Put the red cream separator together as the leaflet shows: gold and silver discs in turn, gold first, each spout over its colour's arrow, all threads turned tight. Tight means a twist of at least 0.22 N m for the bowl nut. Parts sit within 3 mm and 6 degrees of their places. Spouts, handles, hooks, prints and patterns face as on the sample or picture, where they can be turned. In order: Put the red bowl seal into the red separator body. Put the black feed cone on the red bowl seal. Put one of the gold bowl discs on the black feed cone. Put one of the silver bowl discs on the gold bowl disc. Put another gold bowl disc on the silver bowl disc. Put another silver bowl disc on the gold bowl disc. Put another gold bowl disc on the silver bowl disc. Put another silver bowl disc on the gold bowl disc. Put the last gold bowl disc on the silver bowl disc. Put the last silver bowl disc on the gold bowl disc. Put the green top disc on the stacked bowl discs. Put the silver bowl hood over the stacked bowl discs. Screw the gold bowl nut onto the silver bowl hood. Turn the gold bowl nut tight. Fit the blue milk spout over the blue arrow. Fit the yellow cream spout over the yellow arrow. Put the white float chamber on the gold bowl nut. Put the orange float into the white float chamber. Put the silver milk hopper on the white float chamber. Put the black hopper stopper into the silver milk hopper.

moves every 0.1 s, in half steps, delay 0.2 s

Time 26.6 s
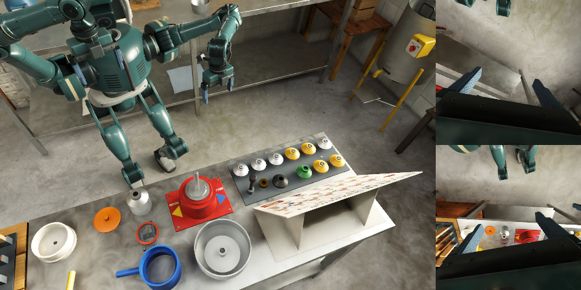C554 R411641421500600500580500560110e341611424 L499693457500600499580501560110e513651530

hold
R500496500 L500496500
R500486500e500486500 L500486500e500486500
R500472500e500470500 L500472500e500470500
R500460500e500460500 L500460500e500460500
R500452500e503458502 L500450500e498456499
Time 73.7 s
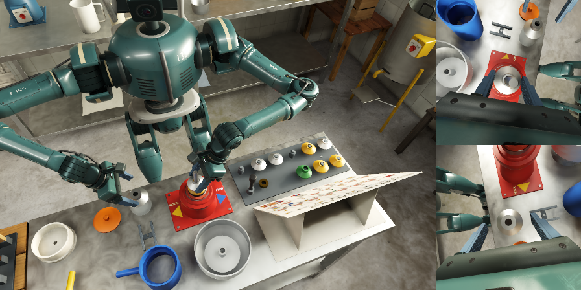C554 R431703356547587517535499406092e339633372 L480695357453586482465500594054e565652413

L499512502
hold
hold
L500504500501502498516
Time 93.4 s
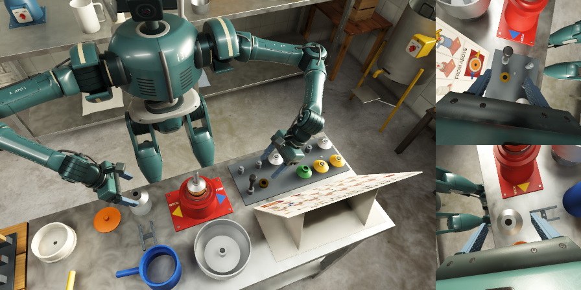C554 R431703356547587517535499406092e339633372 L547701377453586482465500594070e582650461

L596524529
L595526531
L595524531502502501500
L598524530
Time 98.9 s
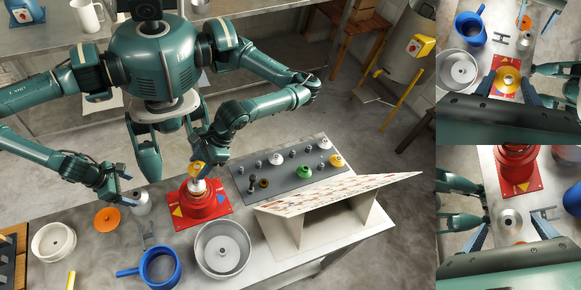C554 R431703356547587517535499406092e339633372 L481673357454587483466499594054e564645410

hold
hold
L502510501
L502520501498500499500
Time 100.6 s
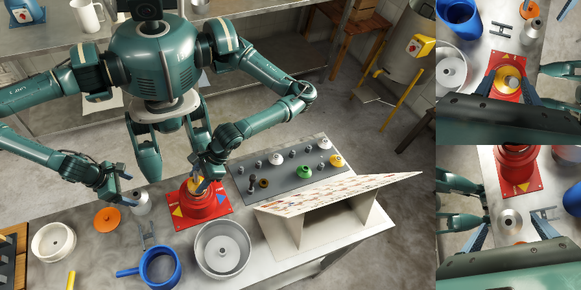C554 R431703356547587517535499406092e339633372 L481694357453587482465500594054e565654413

hold
hold
hold
hold
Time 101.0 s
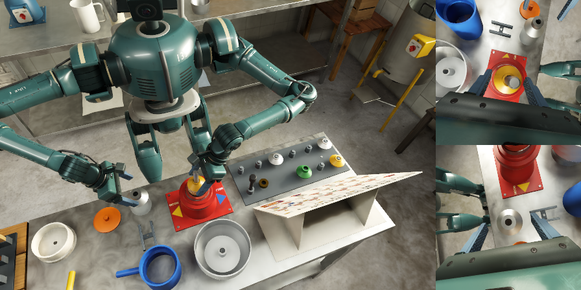C554 R431703356547587517535499406092e339633372 L481694357453587482465500594070e565654413

L498492499
L500482500
L513474506
L533472515
L556478528
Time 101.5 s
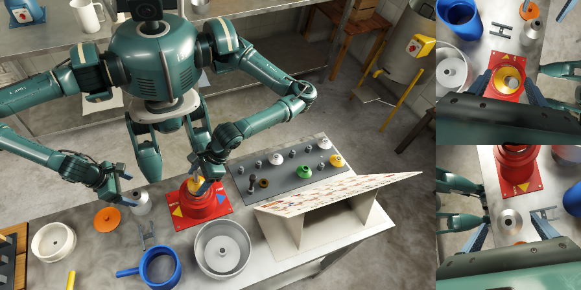C554 R431703356547587517535499406092e339633372 L481692357453587482465501594070e565653414

L576492544
L589504553
L593512556
L592520557
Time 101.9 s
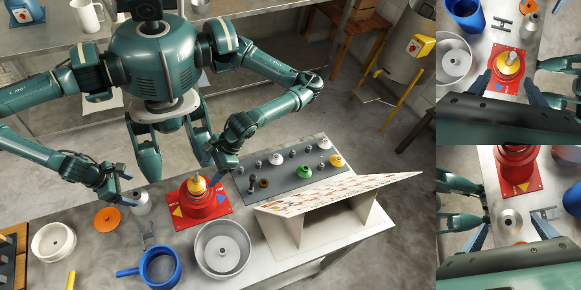C554 R431703356547587517535499406092e339633372 L492688363454587482465501594070e572651424

L590522556
L588524555
L593524556502500501500
L591524554
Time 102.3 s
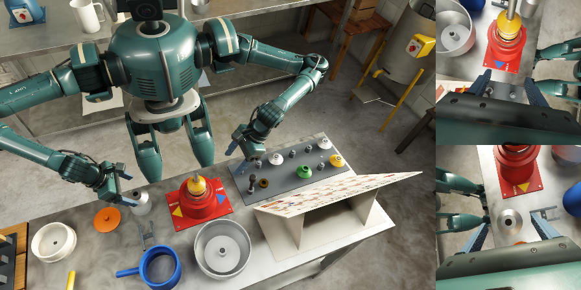C554 R431703356547587517535499406092e339633372 L515692377453587482465501594070e582650453

L591526554
L588530555
L587536554501502498500
L582546551
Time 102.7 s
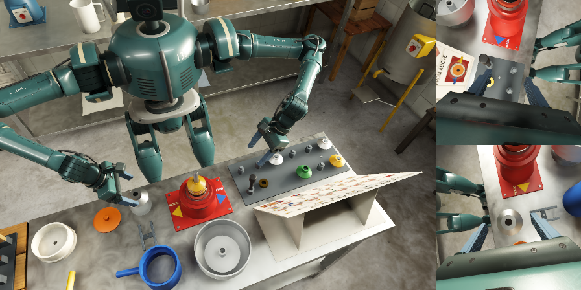C554 R431703356547587517535499406092e339633372 L536698389453586482465501594070e582645473

L572554544
L551552532
L528544516
L510530507
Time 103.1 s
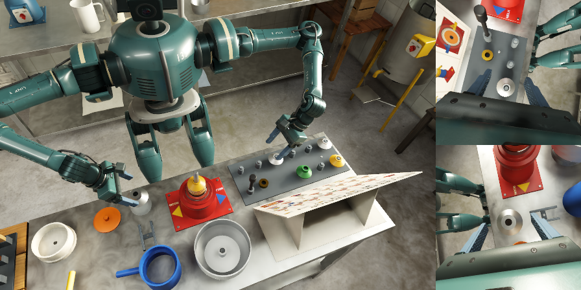C554 R431703356547587517535499406092e339633372 L551707398453587482466501594070e580642481

L502512501
hold
hold
hold
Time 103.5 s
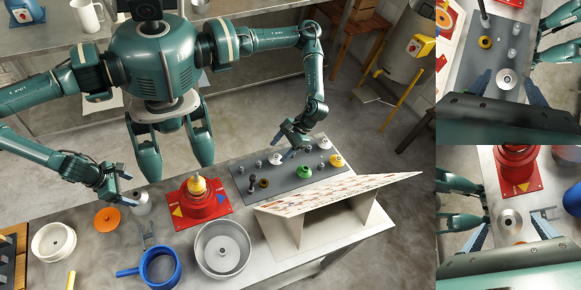C554 R431703356547587517535499406092e339633372 L555714400453587482466501594070e580642482

hold
L500512500502500501500
L499526502
L499538502
L499542502
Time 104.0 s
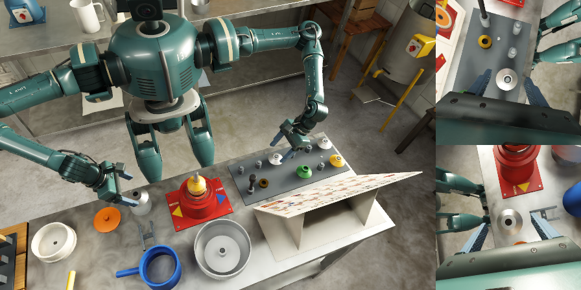C554 R431703356547587517535499406092e339633372 L555715400453587483466500594070e580643481

L499536502
L500524500500500500475
L500514500
hold
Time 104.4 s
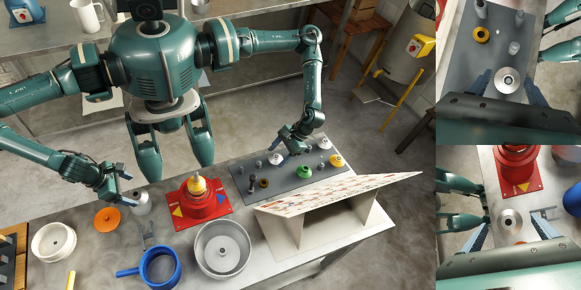C554 R431703356547587517535499406092e339633372 L555724400453587483466500594067e581646478

hold
L500500500
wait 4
L500486500
L500468500
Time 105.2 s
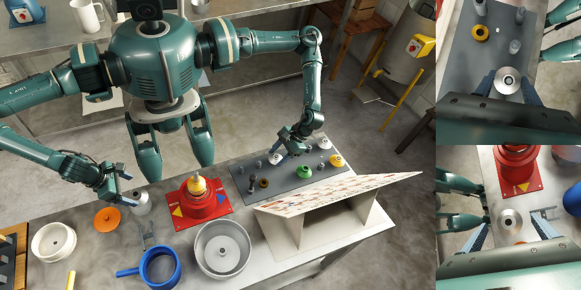C554 R431703356547587517535499406092e339633372 L555725400453587483465500594054e581646478

L496444495
L485424490
L467418478
L446424466
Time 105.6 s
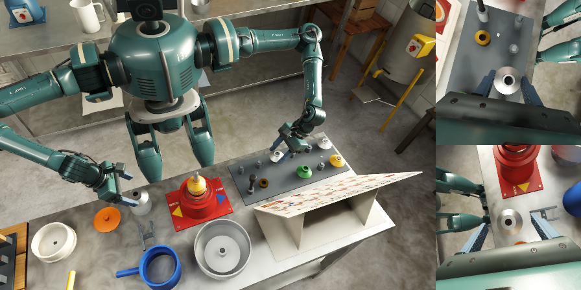C554 R431703356547587517535499406092e339633372 L554718400453587483465500594054e581644480

L432432458
L425440454e510512449
L420446451e509512436
L418452449e507512425
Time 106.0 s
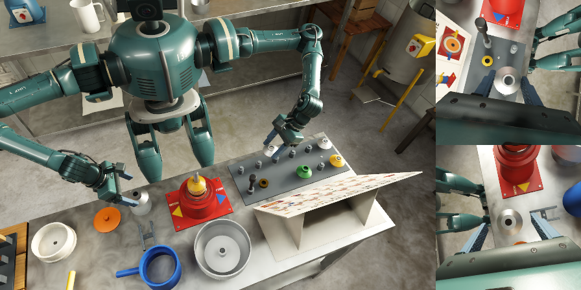C554 R431703356547587517535499406092e339633372 L543701394453587483466500594054e581644477

L417456448
L418458449
L417458448
L417460448
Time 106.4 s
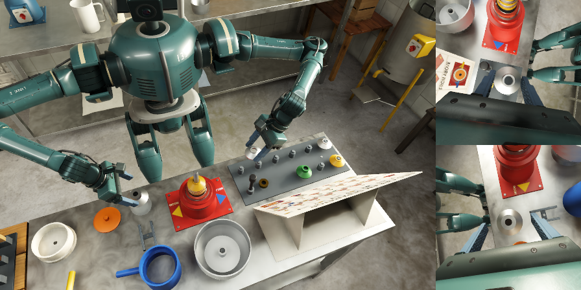C554 R431703356547587517535499406092e339634372 L523688381453587484466499594054e582647455

L417462448
L417462448
L415460450497498501500e461480404
L415462450
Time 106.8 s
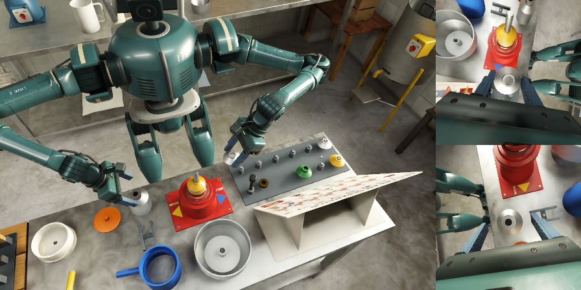C554 R431703356547587517535499406092e339634372 L506681372453587484466499594054e579648438

L420470451
L428482456
L451498472
L476510486
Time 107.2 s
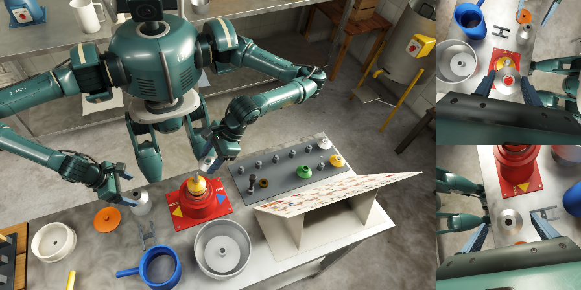C554 R431703356547587517535499406092e339634372 L488673361453587483466500594054e569644417

L492510494
hold
hold
hold
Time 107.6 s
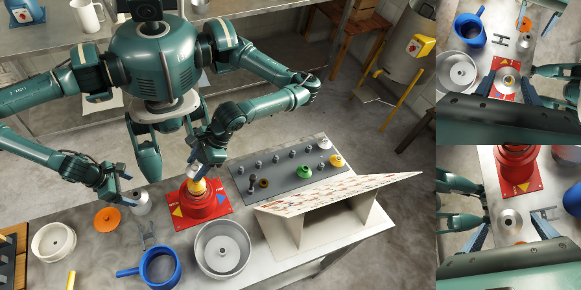C554 R431703356547587517535499406092e339634372 L481673356453587483465500594054e564644411

L499508502
L499518502
L500528500
L500534500500502500500
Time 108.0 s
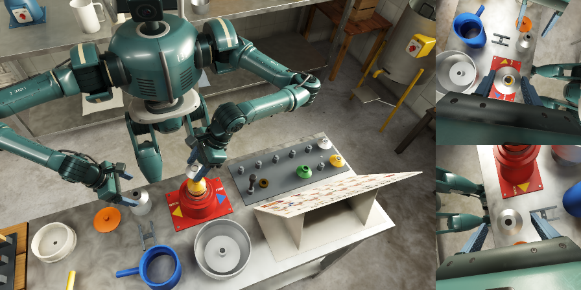C554 R431703356547587517535499406092e338634372 L480675357453586483465500594054e564644411

L499546502
L499556502
L498552499
L500538500
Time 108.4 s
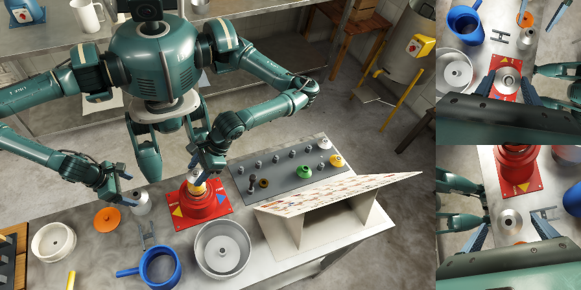C554 R431703356547587517535499406092e338634372 L480684357453586483466500594054e565648412

L500528500
L500518500
L500510500
hold
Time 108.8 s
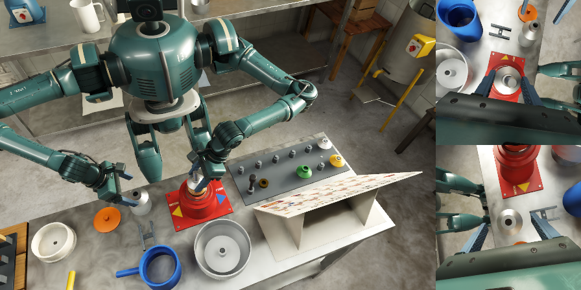C554 R431703356547587517535499406092e338634372 L480692357453586483466500594054e565653413

hold
L500502500501500498516
hold
hold
hold
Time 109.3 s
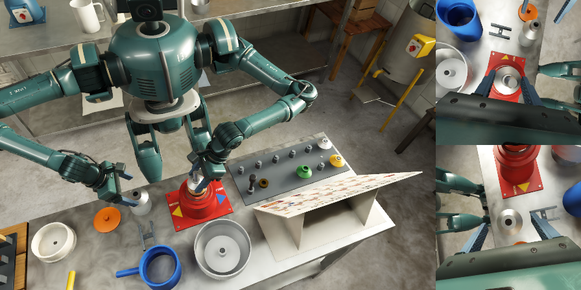C554 R431703356547587517535499406092e338634372 L480692357453587483466500594060e565654413

L500500500
hold
L500494500
L500482500
L512478503500498500500
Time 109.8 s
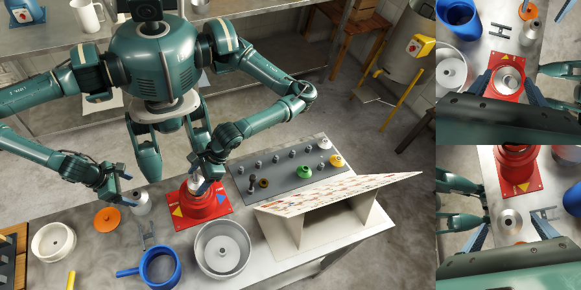C554 R431703356547587517535499406092e338634372 L480692357453587483466500594070e565654413

L535484512500496500500
L561494520500492500500
L586506527500488500500
L600516531500486500500e549494589
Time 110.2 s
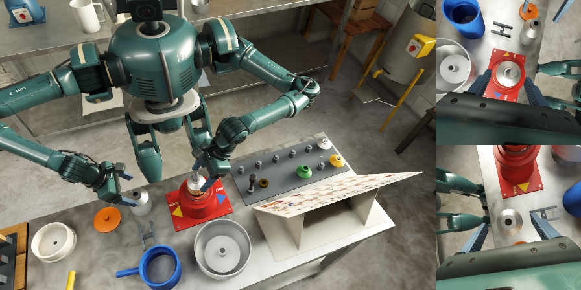C554 R431703356547587517535499406092e338634372 L486689358454587482464500593070e567652415

L603520533500486500500
L601520532502488501500
L600520531502488501500
L601520530500486500500
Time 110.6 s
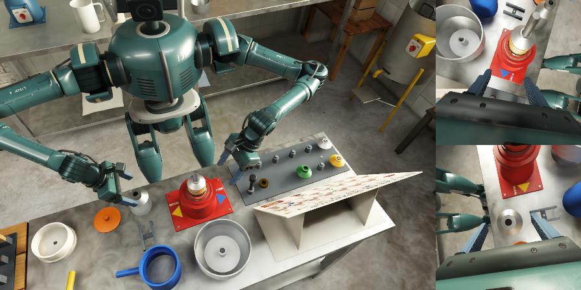C554 R431703356547587517535499406092e338634372 L511693366456586477453500588070e579651439

L604522532501486498500
L604522532501486498500
L601520532500486500500
L600520531500486500500
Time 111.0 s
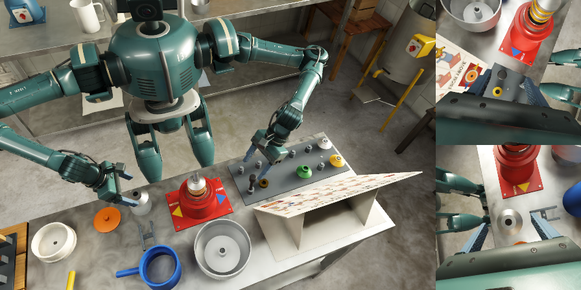C554 R431703356547587517535499406092e338634372 L531697372458587473445500584070e582650454

L601522530501486498500
L602522531501488498500
L603520533500486500500
L601520532500486500500
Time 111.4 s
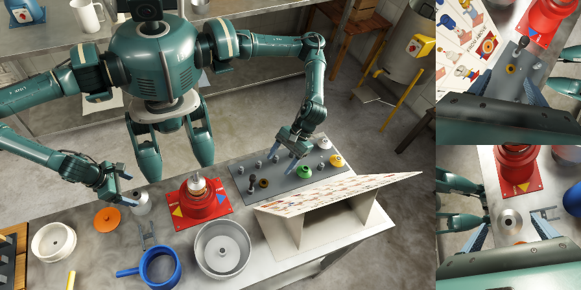C554 R431703356547587517535499406092e338634372 L556702379462587468436500577070e582646472

L604522532500486500500
L604522532501486498500
L603520533501486498500
L603520533500486500500
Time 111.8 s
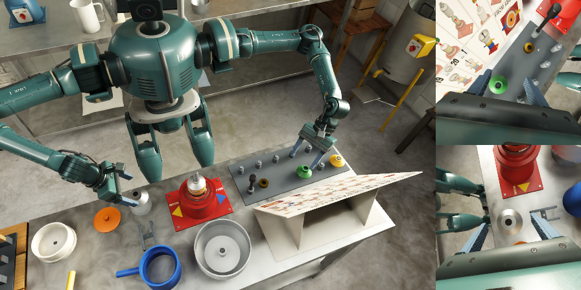C554 R431703356547587517535499406092e338634372 L576706386465586464429500570070e581644477

L601520532500486500500
L598520530501486498500
L596520529501488498500
L580518525501490498500
